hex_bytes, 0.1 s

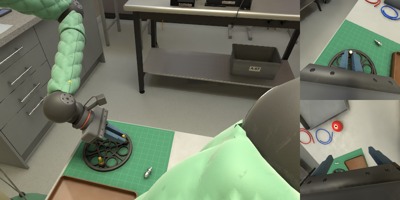R 94 312 67, 0 100 0, -41 0 -91, 110. L -110 548 423, 72 70 2, 1 2 -100, 12. Camera 1435, -2 68 74, 100 3 0

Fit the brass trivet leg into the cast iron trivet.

80080080080080080000080A8017FD800800800FFF
